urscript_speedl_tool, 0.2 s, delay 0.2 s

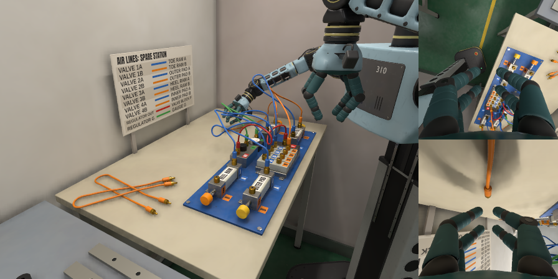R 89 427 1223, -68 61 -41, 52 0 -86, 16, tips 19 -16 130, 19 15 130, -19 15 130, -19 -15 130. L 243 165 509, 0 100 0, -98 0 20, 26, tips 18 21 131, 19 -21 131, -19 -21 131, -19 21 131. Base. Camera 495, -1 40 92, 100 2 0

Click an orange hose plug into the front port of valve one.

speedl(in_tool([0.038, -0.001, 0.033, 0.00, 0.00, 0.00]), a=5) # right
rq_move(209) # right
set_thumb([0.000, 0.000, 0.000]) # right
set_index([0.000, 0.000, 0.000]) # right
set_middle([0.000, 0.000, 0.000]) # right
set_ring([0.000, 0.000, 0.000]) # right
speedl(in_tool([0.000, 0.000, 0.000, 0.00, 0.00, 0.00]), a=5) # left
rq_move(197) # left
set_thumb([0.000, 0.000, 0.000]) # left
set_index([0.000, 0.000, 0.000]) # left
set_middle([0.000, 0.000, 0.000]) # left
set_ring([0.000, 0.000, 0.000]) # left
set_base([0.000, 0.000, 0.00])
